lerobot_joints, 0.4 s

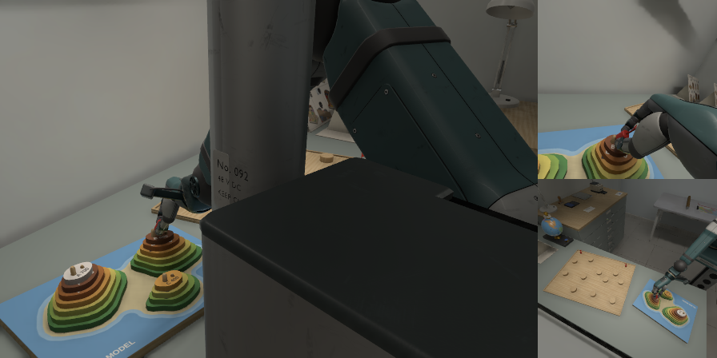R joints -78 44 98 -18 30, 171 679 106, -22 41 -88, 58 79 22, 2, tips 15 34 124, 16 59 125, 7 44 69. Torso joints 598. Base. Camera -224 -1 541, 64 65 -40, 72 -70 3
{"j1.pos": -78.2, "j2.pos": 44.4, "j3.pos": 98.4, "j4.pos": -17.9, "j5.pos": 30.4, "grip.pos": 2, "thumb_x.pos": 15.0, "thumb_y.pos": 34.4, "thumb_z.pos": 124.1, "index_x.pos": 15.7, "index_y.pos": 59.0, "index_z.pos": 125.2, "middle_x.pos": 6.8, "middle_y.pos": 43.7, "middle_z.pos": 68.8, "t1.pos": 598.4, "forward.pos": 0.0, "left.pos": 0.0, "turn_left.pos": 0.0}

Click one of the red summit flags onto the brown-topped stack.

{"j1.pos": -78.2, "j2.pos": 43.3, "j3.pos": 97.5, "j4.pos": -14.3, "j5.pos": 28.6, "grip.pos": 0, "thumb_x.pos": 15.3, "thumb_y.pos": 41.6, "thumb_z.pos": 122.1, "index_x.pos": 16.6, "index_y.pos": 52.0, "index_z.pos": 123.0, "middle_x.pos": 6.8, "middle_y.pos": 43.7, "middle_z.pos": 64.6, "t1.pos": 598.3, "forward.pos": 0.0, "left.pos": 0.0, "turn_left.pos": 0.0}
